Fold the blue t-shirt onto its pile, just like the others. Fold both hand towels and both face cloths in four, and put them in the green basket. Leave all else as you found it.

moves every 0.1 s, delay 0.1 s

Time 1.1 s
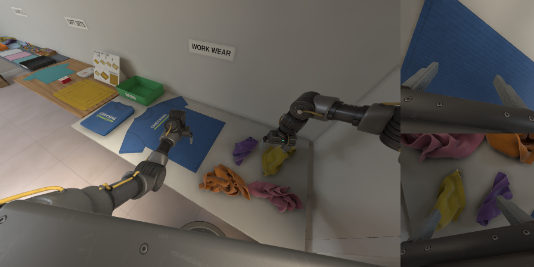C551 R591651344500600500401500515110e621556298 L467674374500600500401500515110e447627300 E508550

hold
L500499500
L499498502502501501500
L497495507504502503500
L495491511506502505500
L494487515509503507500
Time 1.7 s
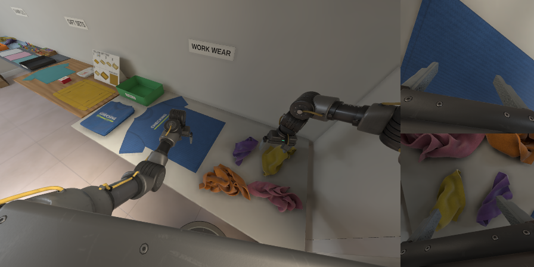C551 R591651344500600500401500515110e621556298 L466672376497600504401497516110e445627300 E508550

L494484517511505509500
L494481519513507510500
L496479519515509511500
L499478519517511512500
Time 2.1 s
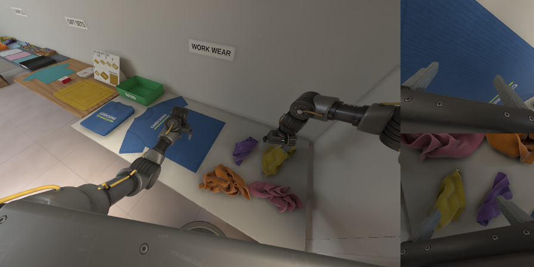C551 R591651344500600500401500515110e621556298 L464665383485597521404480522110e438626303 E508550

L503478516517513512500
L507479514517516512500
L512482510517520511500e470490510
L517488504516524511500e467487511
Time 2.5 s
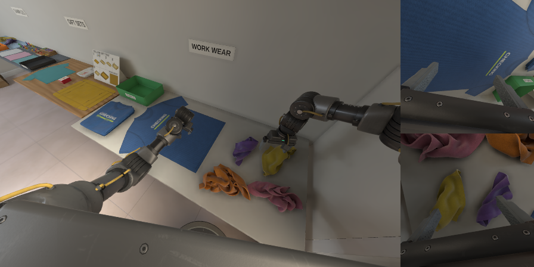C551 R591651344500600500401500515110e621556298 L466657390476584548416457533110e427623307 E508550

L519494497514528511500e465484512
L519504487509531511500e466482511
L515513478504532512500e466480510
L507523469500532512500e465477509
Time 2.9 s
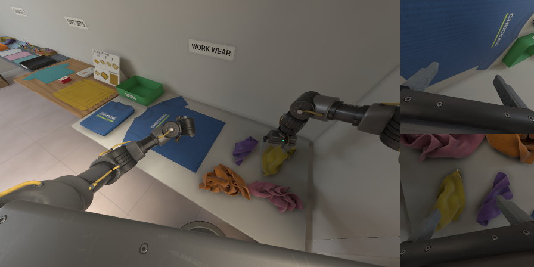C551 R591651344500600500401500515110e621556298 L473655387487571569442438553110e412615312 E508550

L495532462495532513500e464474509
L481536458489531513500e464470510
L467534460484529513500e465463512
L455526466480526512500e466456513
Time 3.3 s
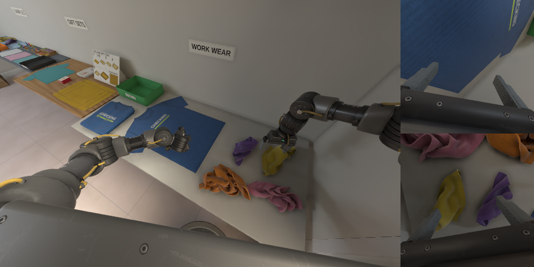C551 R591651344500600500401500515110e621556298 L469669371505576565485437576110e397602316 E508550

L449512476478520510500e471452513
L448500483479513508500e476453511
L451491487480508507500e481456509
L454485488481505505500e484459506
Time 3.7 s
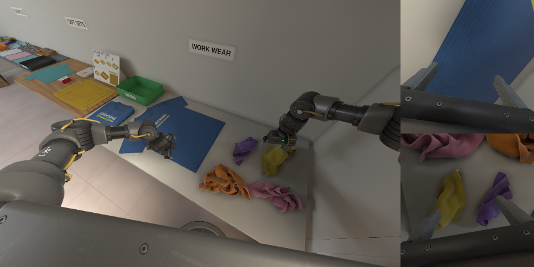C551 R591651344500600500401500515110e621556298 L449673361507592539513461591110e386583320 E508550

L457481489482503504500e485461504
L461480489484501503500e488467502
L466480488486499503500e489471500
L471481489488498502500e491476499
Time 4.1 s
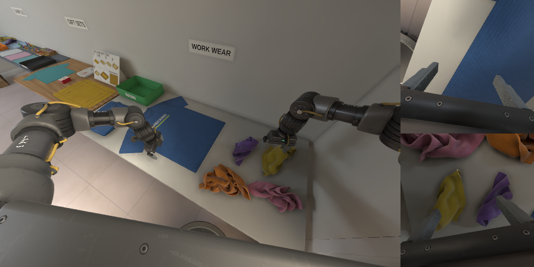C551 R591651344500600500401500515110e621556298 L431666356502599515518484597110e380569321 E508550

L477484490490498501500e493480499
L483487492492498501500e495485499
L488490494494498501500e498490500
L493494497
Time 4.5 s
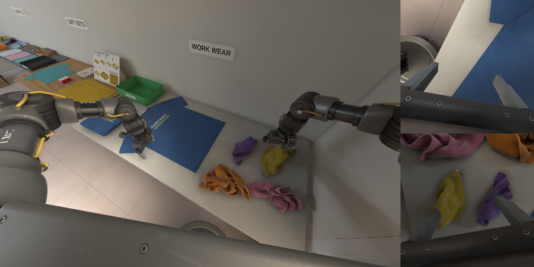C551 R591651344500600500401500515110e621556298 L422660352500600502515498599110e377563320 E508550

hold
L500499499499500500500
hold
hold
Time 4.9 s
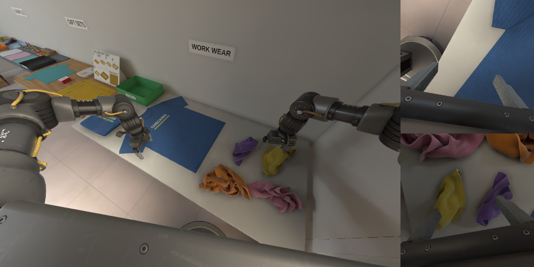C551 R591651344500600500401500515110e621557298 L420659351500600500515500599110e377562320 E508550

R501500498500497500500
R503501496500493500500
R505502494500488500500
R506503493500485500500
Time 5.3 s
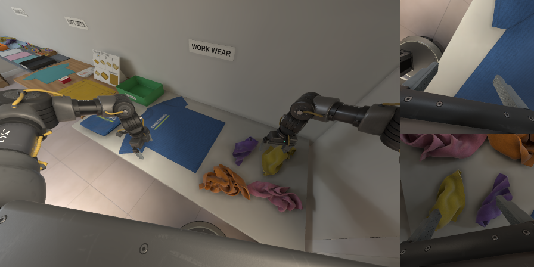C551 R591652343500600500400500508110e622556297 L421659351500600500515500599110e377562320 E508550

R507503493500483500500
R506502493500483500500
R506502492500484500500
R506503492500484500500
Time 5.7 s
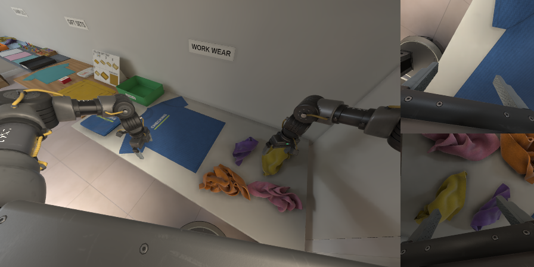C551 R594653340500600500401500484110e624556294 L421659351500600500515500599110e377562320 E508550

R507503492500484500500
R507503493500484500500
R507502493500483500500 L500500500
R506503492500483500500
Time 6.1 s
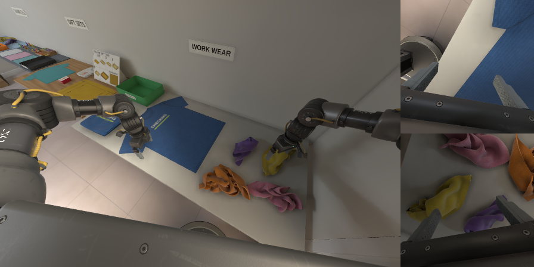C551 R597654337500600500408500461110e627556292 L421659351500600500515500599110e377562320 E508550

R506503492500484500500e505497496
R507503492500484500500e505496495
R507502493500484500500e505497495
R507502493500484500500e505498496
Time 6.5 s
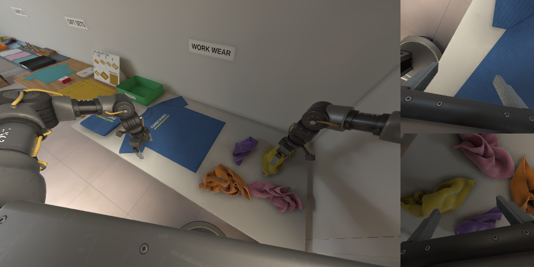C551 R600655333500600500420500440110e629554290 L421659351500600500515500599110e377562320 E508550

R506503492500484500500e505499496
R506503492500483500500e505498495
R507503492500483500500
R507503493500484500500
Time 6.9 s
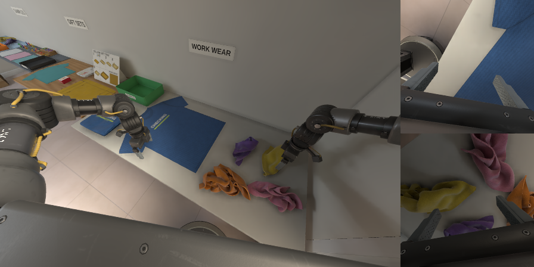C551 R602656330500600500437500422110e631553288 L421659351500600500515500599110e377562320 E508550

R508502492500485500500
R509503490500484501500
R512502489501484501500
R515502487501484500500 L505496497
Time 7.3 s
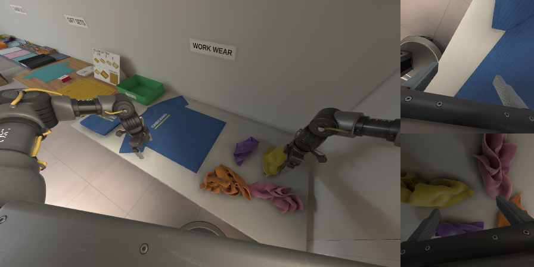C551 R605657326500600499457499410110e636553283 L421660350501600499515501599110e379562318 E508550

R517502485501484500500 L507495495
R505499495501505501500 L507493492 B500500500
R504499496 B500500500
hold
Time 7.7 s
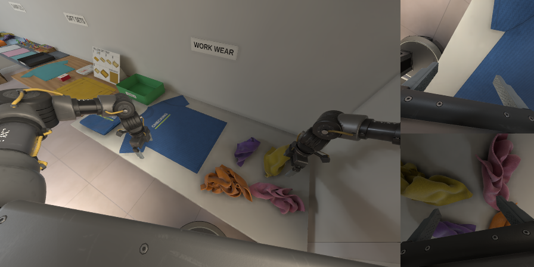C551 R607657324501600499467500406110e637553282 L422660350501600499515501599110e380562317 E508550

hold
hold
R502500498501500501500
R499500499
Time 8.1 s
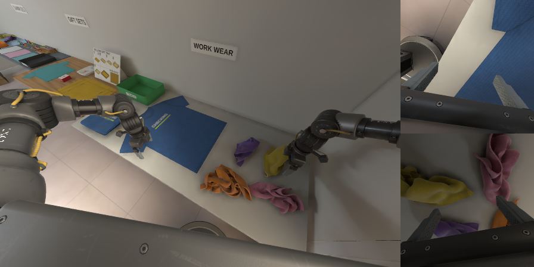C551 R605657326501600500462500408110e636553284 L422660351501600499515501599110e379562318 E508550

R498500501
R498502502 L504496498
L502497499
L501499500
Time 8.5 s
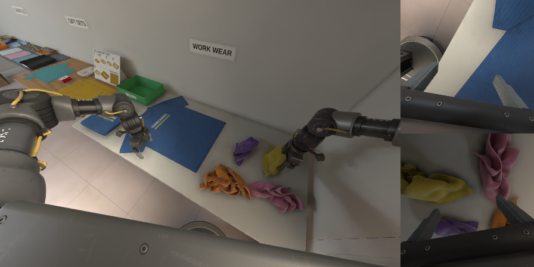C550 R601657329500600501462501407110e632554288 L421659351500600500515500599110e377562320 E508550

R501500500499499500500 L500500500
R501500500
R501500500501501500500 B500500500 E504499
R500500499501501500500 E522495
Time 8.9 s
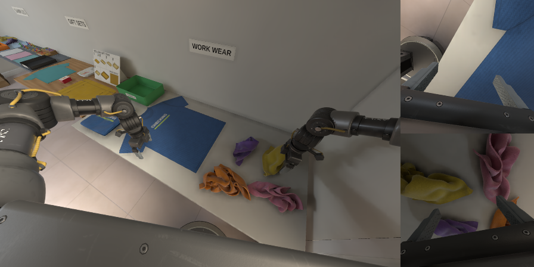C551 R601657329500600500463500407110e631554288 L420659351500600500515500599110e376562319 E508550

R500500499 E551489
E585482
E615475
E637471
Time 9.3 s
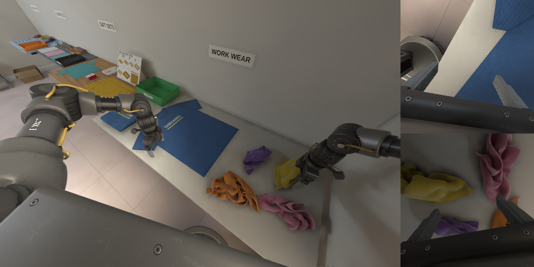C548 R621658301500600501442501419110e642555254 L450660365500600500537500593110e401563344 E522548

E649468
E650468
E641470
E619474
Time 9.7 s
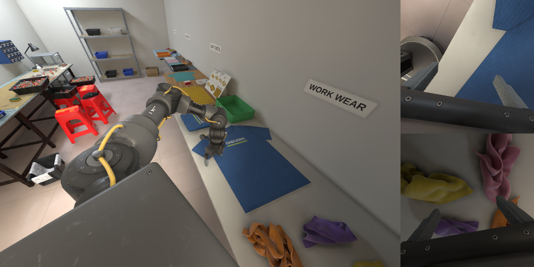C540 R640661212501600500405501468110e629558162 L539663364500600500585500553110e487566376 E558540

E588481
E553489
hold
hold
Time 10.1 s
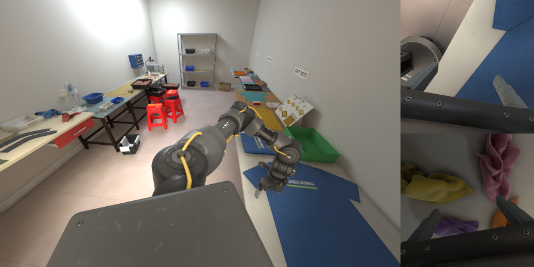C535 R625663160501600500400501505110e596560118 L586665338500600500598500519110e541568369 E579535

hold
hold
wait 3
B500500504
B500500512
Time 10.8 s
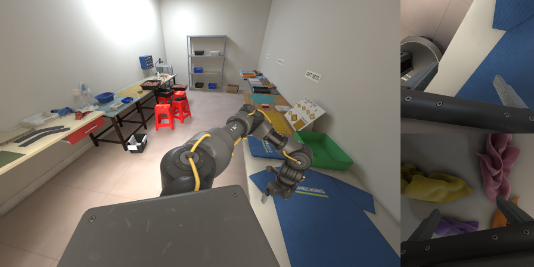C535 R624663158501600500400501507110e594560116 L588665337500600500598500517110e544568368 E580535

B500500522
R500499502 L499500501 B500500530
R500499503 B500500538
L499501502500499500500 B500500546
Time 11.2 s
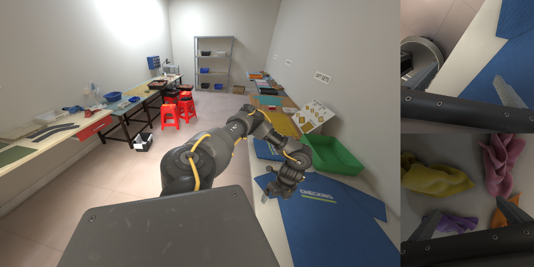C535 R624663158501600500400501507110e596560118 L588665337500600500598500517110e542568369 E580535

R500500501 L499500501 B500500554
B500500560
B500500565
B500500569
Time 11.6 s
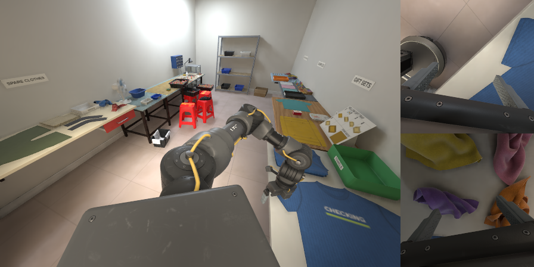C535 R624663158501600500400501507110e597560119 L587665337500600500598500518110e540568370 E580535

R500499501 L499500501 B500500575
B500500579
B500500582
R499500501 B500500582
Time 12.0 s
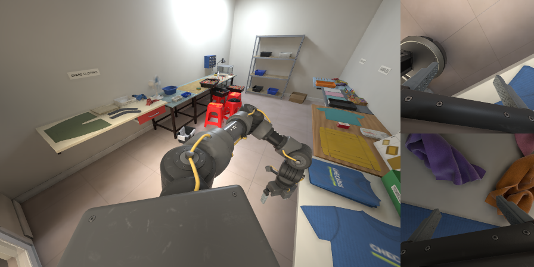C535 R624663158501600500400501507110e597560120 L587665337500600500598500518110e539568370 E580535

B500500584
B500500583
B500500581
B500500580
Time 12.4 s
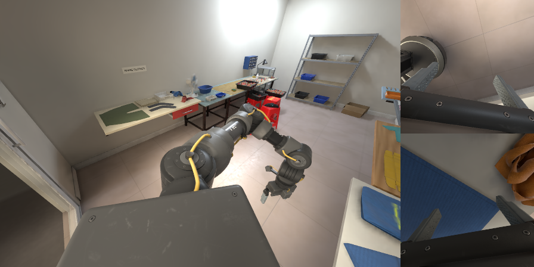C535 R624663158501600500400501507110e597560120 L587665337500600500598500518110e539568370 E580535

B500500579
B500500574
B500500569
B500500565
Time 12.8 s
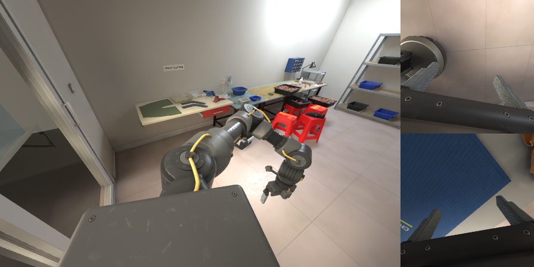C535 R624663158501600500400501507110e597560119 L587665337500600500598500518110e540568370 E580535

B500500559
B500500551
R499500499 L500500499 B500500543
R500500498 B500500537
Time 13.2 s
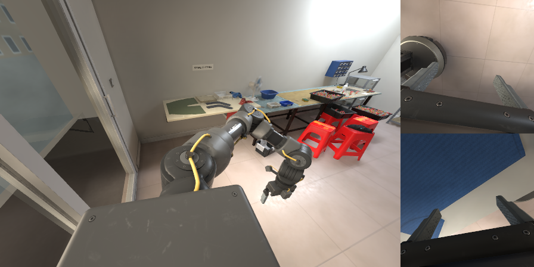C535 R624663158501600500400501507110e596560118 L587665337500600500598500518110e541568369 E580535

R500500498 L501499499 B500500529
L501499499 B500500519
R499500499 B500500510
R499500498 L501500498 B501500503
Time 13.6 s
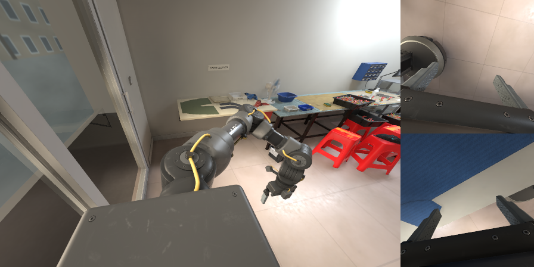C535 R624663158501600500400501507110e595560116 L588665337500600500598500518110e544568368 E580535

B506500500
B513500500
B521500500
B528500500
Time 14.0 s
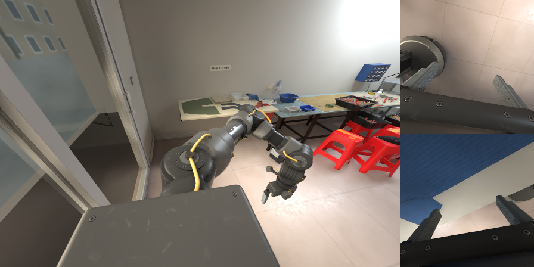C535 R624663158501600500400501507110e597560117 L588664337500600500598500518110e547568369 E580535

B535500499
B541500500
B548500500
B552500500
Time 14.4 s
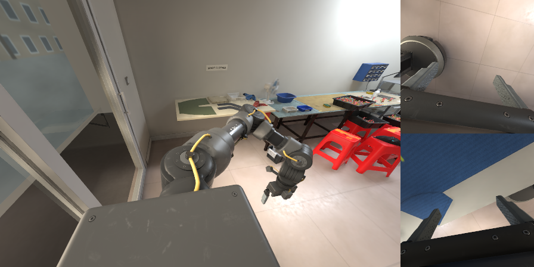C535 R624663158501600500400501507110e597560116 L588665337500600500598500518110e547568369 E580535

B557500500
B562500500
B566500500
B569500500
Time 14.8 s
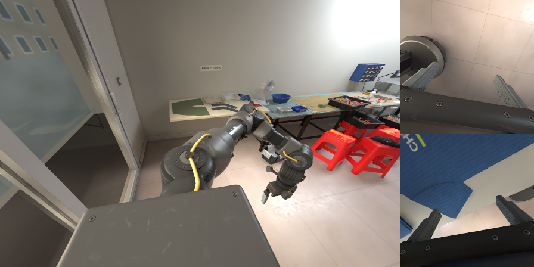C535 R624663158501600500400501507110e598560117 L588665337500600500598500518110e548568369 E580535

B570500500
L500500500 B572500500
B572500500
B572500500
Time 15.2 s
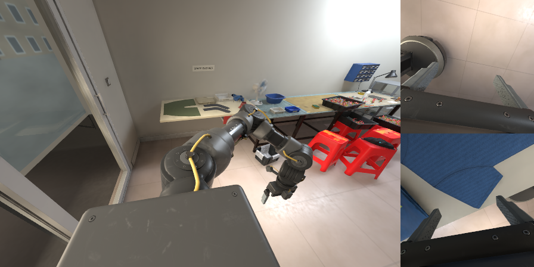C535 R624663158501600500400501507110e598560117 L588665337500600500598500518110e548568369 E580535

B571500500
B568500500
B567500500
B562500500
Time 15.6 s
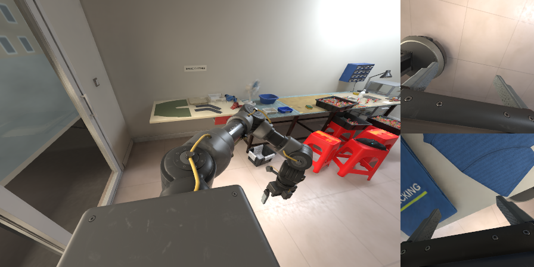C535 R624663158501600500400501507110e597560116 L588665337500600500598500518110e547568369 E580535

B560500500
B555500500
B549500500
B543500500
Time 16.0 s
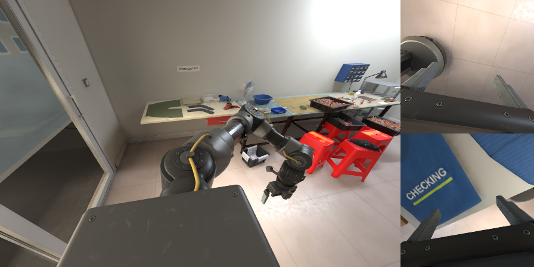C535 R623663158500600500400500507110e596560116 L587665337499600500598501518110e546568368 E580535

B537500500
B530500500
B523500500
B516500500
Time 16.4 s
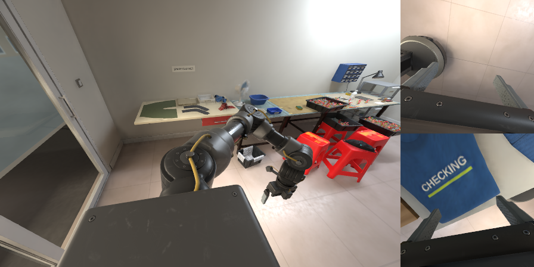C535 R623663158500600500400500507110e595560116 L587665337499600500598501518110e544568368 E580535

B509500500
B502500498
B499500494
B499500487
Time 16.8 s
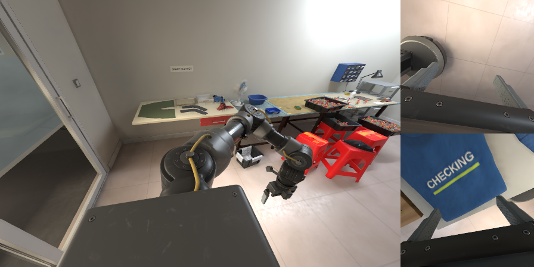C535 R624663158500600500400500507110e593560115 L588665337499600500598501518110e544568368 E580535

B500500480
L502500499500501500500 B500500473
R501501499 B500500466
B500500459
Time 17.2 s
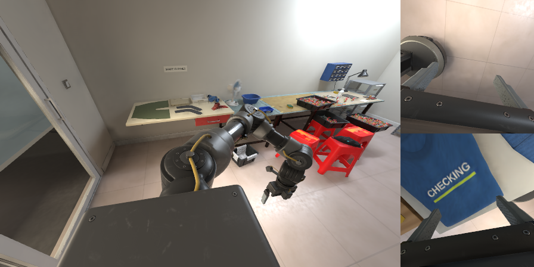C535 R624663158501600500400501507110e592560114 L588665337500600500598500517110e546568367 E580535

L499499499 B500500453
B500500448
R500500499 L500500499 B500500443
L501500499 B500500438
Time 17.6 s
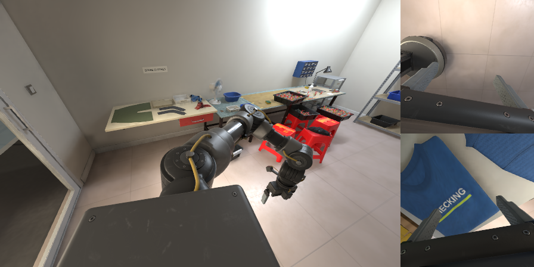C535 R624663158501600500400501507110e592560113 L588665337500600500598500517110e548568367 E580535

R500500499 B500500433
B500500428
B500500424
R499500499 B500500422
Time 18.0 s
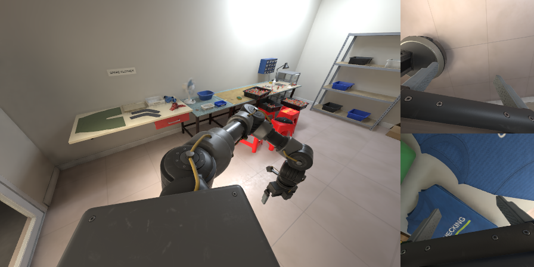C535 R624663157501600500400501507110e591560112 L588665336500600500598500517110e548568366 E580535

B500500420
L500500500 B500500417
B500500415
B500500414
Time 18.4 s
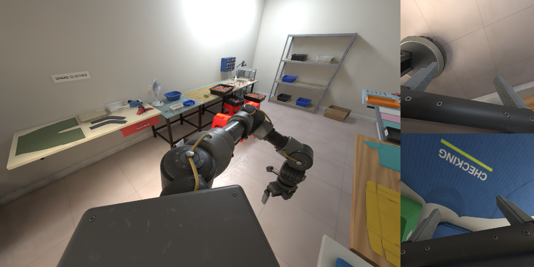C535 R623663157501600500400501507110e590560112 L588665336500600500598500517110e549568366 E580535

B500500413
R499500499 B500500413
B500500416
B500500417
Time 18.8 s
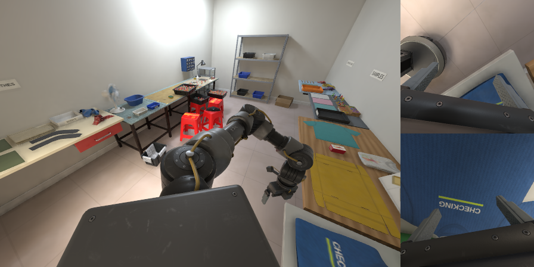C535 R623663157501600500400501507110e590560112 L588665336500600500598500517110e549568366 E580535

B500500418
B500500420
B500500423
B500500426
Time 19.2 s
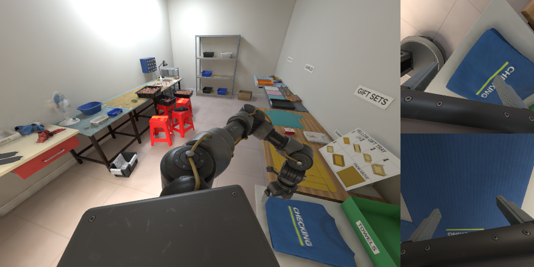C535 R623663157501600500400501507110e591560112 L588665336500600500598500517110e549568366 E580535

R500499500 B500500431
R500499501 B500500435
L499500501 B500500440
B500500446
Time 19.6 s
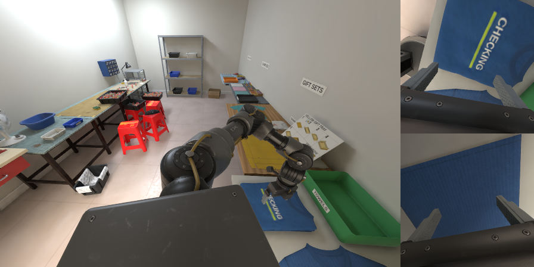C535 R624663157501600500400501507110e592560113 L588665336500600500598500517110e548568367 E580535

B500500452
B500500456
R500500501 B500500463
L499500501 B500500470
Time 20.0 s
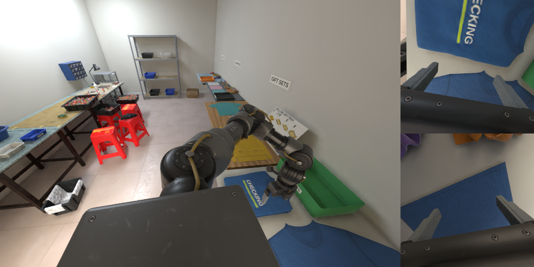C535 R624663157501600500400501507110e593560114 L588665336500600500598500517110e546568367 E580535

B500500477
R500499501 B500500483
R500499502 L499500501 B500500490
hold
